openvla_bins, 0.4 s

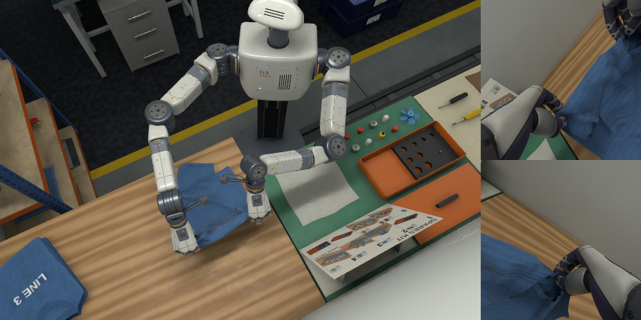R -166 300 1223, 4 42 91, 31 86 -41, 0, tips 16 45 122, 24 56 125, 4 56 125, -13 50 122, -27 51 110. L 49 193 1261, 4 36 93, -14 -92 36, 3, tips 17 -43 122, 20 -62 126, 5 -59 125, -13 -55 122, -28 -56 109. Base. Camera 2201, -4 -42 -91

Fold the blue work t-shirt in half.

129 120 102 120 131 127 0 128 128 128 128 128 128 128 128 128 128 128 128 128 128 128 129 119 102 124 127 129 0 128 128 128 128 128 128 128 128 128 128 128 128 128 128 128 128 128 128
